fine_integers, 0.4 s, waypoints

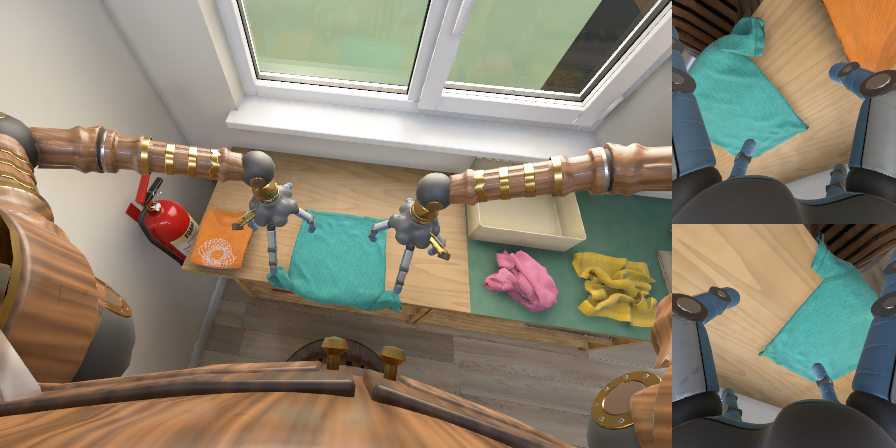R 496 -128 973, 0 6 -100, 7 100 6, 155, tips 0 -89 179, 146 0 158, 0 85 179, -146 0 158. L 496 238 972, 0 -6 -100, -8 99 -6, 157, tips 0 91 179, 146 0 158, 0 -85 179, -145 0 158. Base. Camera 101 11 1795, 46 7 -88, 15 -99 0
49558,-12790,97320,-1077,-31349,-903,15517,0,-8937,17891,14596,12,15761,-22,8540,17914,-14602,-17,15761,49623,23825,97245,1327,-31362,900,15652,0,9096,17935,14602,10,15750,17,-8516,17910,-14549,15,15810,0,0,0

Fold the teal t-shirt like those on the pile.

51600,-11901,97308,-969,-31343,-752,12663,0,-7760,17889,14643,13,15738,-23,6670,17910,-14527,-21,15812,51644,22956,97319,1080,-31393,719,12669,0,7789,17932,14578,11,15773,17,-6628,17908,-14592,17,15790,-1,-1,0
